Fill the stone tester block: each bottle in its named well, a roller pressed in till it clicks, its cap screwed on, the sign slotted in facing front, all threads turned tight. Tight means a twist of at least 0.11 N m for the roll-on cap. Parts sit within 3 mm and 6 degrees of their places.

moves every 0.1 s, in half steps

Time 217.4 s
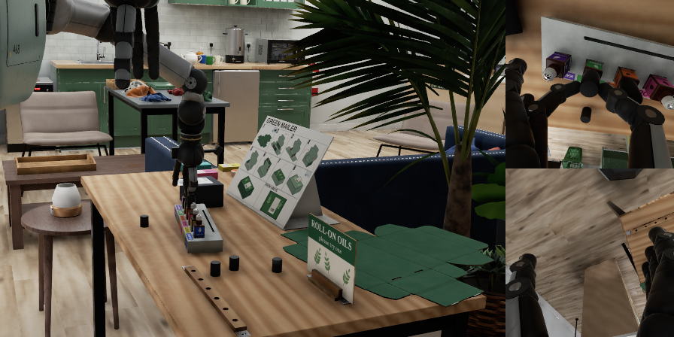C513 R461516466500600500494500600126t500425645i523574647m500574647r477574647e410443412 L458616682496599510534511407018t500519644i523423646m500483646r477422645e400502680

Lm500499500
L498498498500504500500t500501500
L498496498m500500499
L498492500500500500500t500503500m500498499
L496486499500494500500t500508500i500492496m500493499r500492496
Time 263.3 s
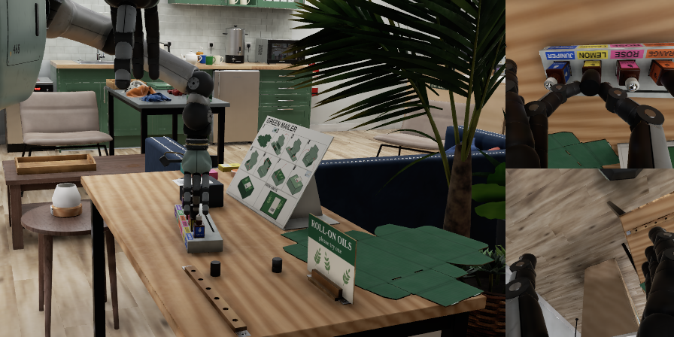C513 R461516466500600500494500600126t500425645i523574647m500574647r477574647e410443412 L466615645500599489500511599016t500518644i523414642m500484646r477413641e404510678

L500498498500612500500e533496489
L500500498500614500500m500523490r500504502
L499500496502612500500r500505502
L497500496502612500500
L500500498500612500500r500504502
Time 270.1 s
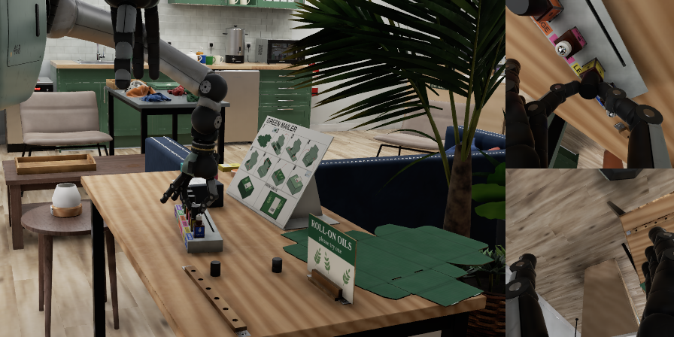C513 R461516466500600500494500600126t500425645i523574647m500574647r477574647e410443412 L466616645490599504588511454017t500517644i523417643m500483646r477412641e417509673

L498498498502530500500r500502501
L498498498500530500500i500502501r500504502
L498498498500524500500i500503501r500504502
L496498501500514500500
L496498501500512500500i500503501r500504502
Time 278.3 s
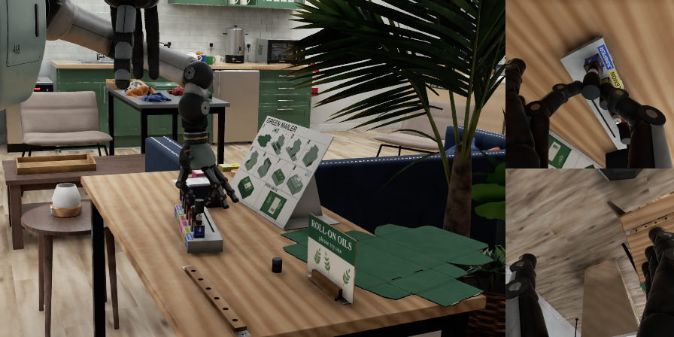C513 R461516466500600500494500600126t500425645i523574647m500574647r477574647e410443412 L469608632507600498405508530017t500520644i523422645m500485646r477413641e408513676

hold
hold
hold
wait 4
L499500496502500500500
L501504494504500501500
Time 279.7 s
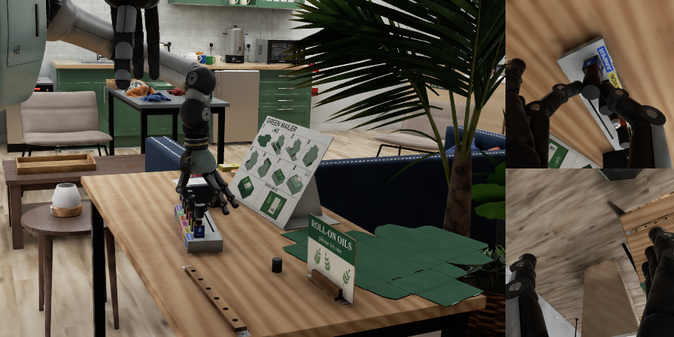C513 R461516466500600500494500600126t500425645i523574647m500574647r477574647e410443412 L470611632506600501405505529017t500520644i523422645m500485646r477413641e411516674

L498508500
L500508498
L500508498
L498508500
L496510501
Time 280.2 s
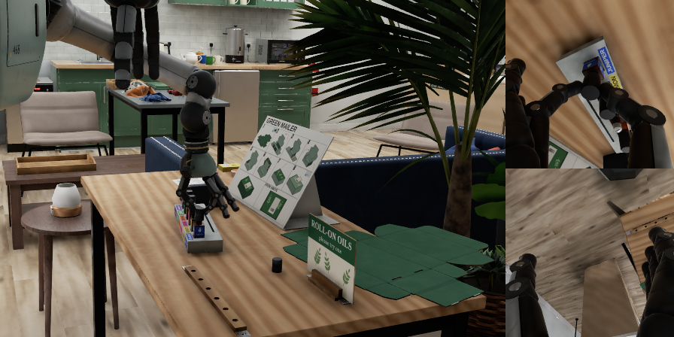C513 R461516466500600500494500600126t500425645i523574647m500574647r477574647e410443412 L470613632506600501405505529017t500520644i523422645m500485646r477413641e411517674

L498498500
hold
L498494498
hold
hold
hold
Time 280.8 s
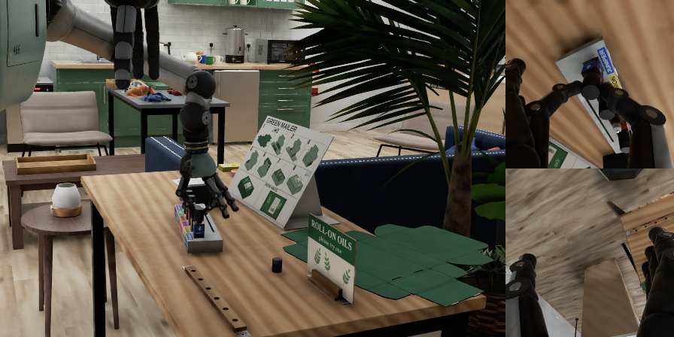C513 R461516466500600500494500600126t500425645i523574647m500574647r477574647e410443412 L470613632506600501405505529017t500520644i523422645m500485646r477413641e411517674

L498498500
L495500505496510499500
L493502507494522497500
L493502505495532497500
L496502503498538500500
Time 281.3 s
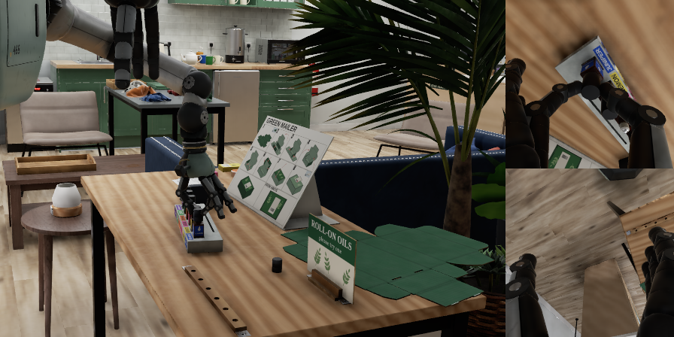C513 R461516466500600500494500600126t500425645i523574647m500574647r477574647e410443412 L469614632507600496412508546017t500520644i523422645m500485646r477413641e408515675

L498502502500544500500
L498502500500554500500
L498502500500576500500
L500500500500600500500
L500500500502610502500
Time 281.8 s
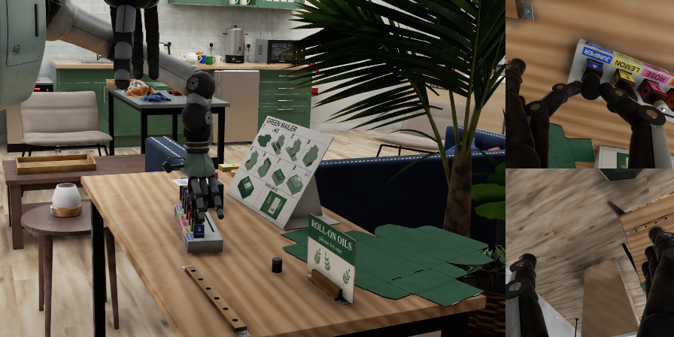C513 R461516466500600500494500600126t500425645i523574647m500574647r477574647e410443412 L469614633503600492464508593017t500520644i523422645m500485646r477413641e409515675

L500502500502614500500e527494490
L500500500500614500500
L500500500500612500500
L500502500500614500500
L500500498502612500500
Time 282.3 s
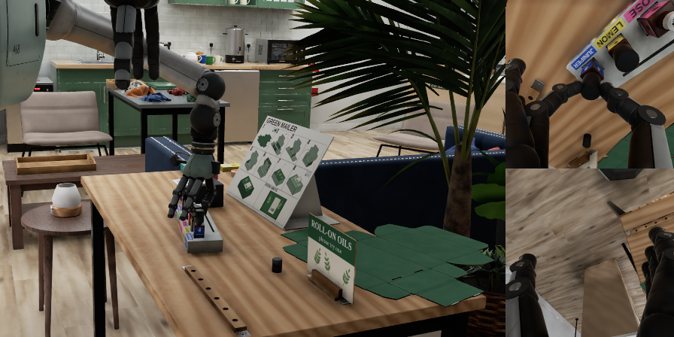C513 R461516466500600500494500600126t500425645i523574647m500574647r477574647e410443412 L469614633494600494565509575017t500520644i523422645m500485646r477413641e415514673

L500500498502614500500
L500502498500612500500
L500500498500612500500e525492489
L497500496500612500500
L499500496500612500500
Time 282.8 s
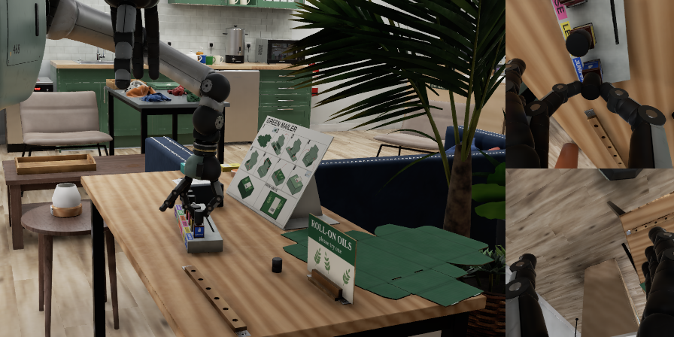C513 R461516466500600500494500600126t500425645i523574647m500574647r477574647e410443412 L469615633492600502597508479017t500520644i523422645m500485646r477413641e421513670

L497500496500612500500
L497500496500614500500
L497500496500614498500
L495500497500612498500e499488504
L496500499500612500500
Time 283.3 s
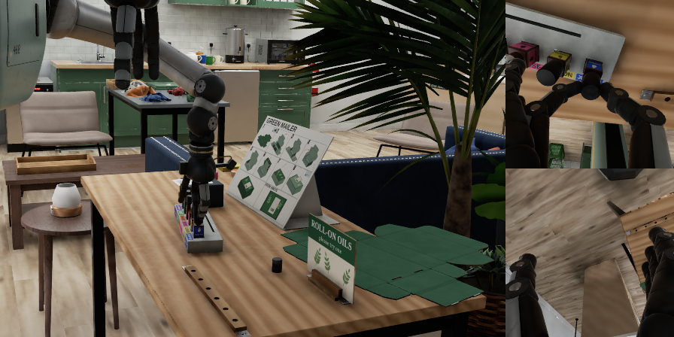C513 R461516466500600500494500600126t500425645i523574647m500574647r477574647e410443412 L469615632498600508528508404017t500520644i523422645m500485646r477413641e422510670

L496500499500612500500
L496500501500606500500
L496500501500568500500
L496500501500524500500
L498500498500504500500
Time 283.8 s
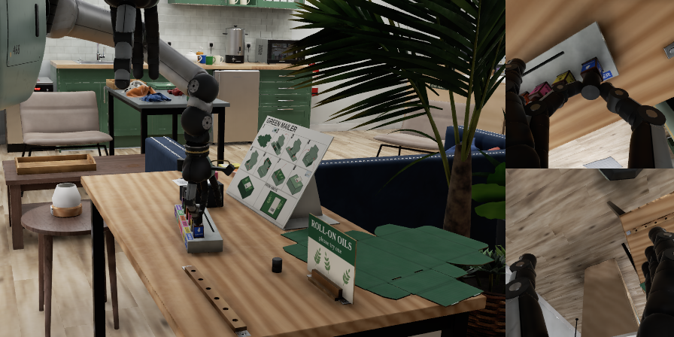C513 R461516466500600500494500600126t500425645i523574647m500574647r477574647e410443412 L469615632503600508467508406017t500520644i523422645m500485646r477413641e420509671

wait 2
Lt500487495m500519492
L498500500500502500500t500496499m500507498
Lt500501500m500500501
Lm500499500
Lt500501500
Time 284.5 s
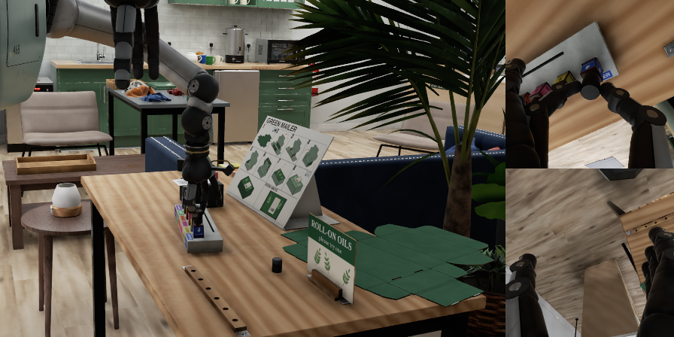C513 R461516466500600500494500600126t500425645i523574647m500574647r477574647e410443412 L469615632503600508465508407021t500521644i523422645m500483647r477413641e420509671

L498500498500498498500t500501500m500500499
L498498498502484498500t500503500m500498499
L498496500504462497500t500504500m500497500
L500496498504430499500m500497500
L500498498502400500500t500501500i500498499r500499499e524506485
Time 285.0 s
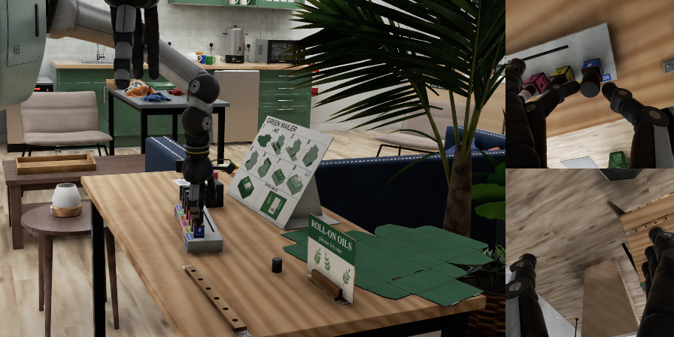C513 R461516466500600500494500600126t500425645i523574647m500574647r477574647e410443412 L469615632501599510495510401027t500525644i523422645m500480647r477413641e421510670

L502500500500388500500t500499500i500494497m500498500r500496498
L502498500500386500500i500489494m500498500r500493495
L498498502500384500500t500499500i500485491r500490493
L498500502500384500500i500485490r500490492e506496497
L498500502500384500500t500501500i500489492m500499500r500492494
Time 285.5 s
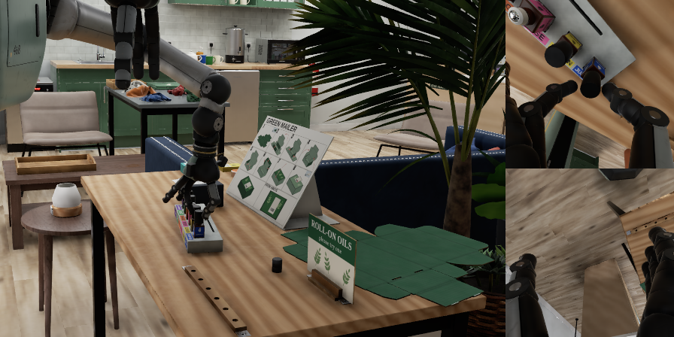C513 R461516466500600500494500600126t500425645i523574647m500574647r477574647e410443412 L469615632491599506586511449029t500524644i523407636m500478647r477402634e424511669

L500498502500384500500i500492494
L498498502500386500500i500494496r500496496e485504508
L498498502500386500500
L498498502500386500500r500498498
L496498503500386500500i500499499
